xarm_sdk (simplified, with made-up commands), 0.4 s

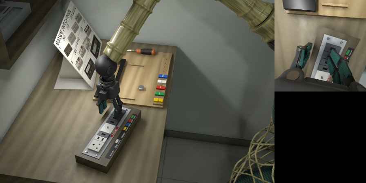R 772 -374 853, -2 2 -100, -71 71 3, 60. Base. Camera 1052 650 1868, -28 -70 -65, -93 36 0
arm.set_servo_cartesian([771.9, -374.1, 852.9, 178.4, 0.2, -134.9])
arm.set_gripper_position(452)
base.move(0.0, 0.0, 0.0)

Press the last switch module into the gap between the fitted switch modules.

arm.set_servo_cartesian([772.6, -376.4, 856.3, 179.8, 0.0, -134.9])
arm.set_gripper_position(402)
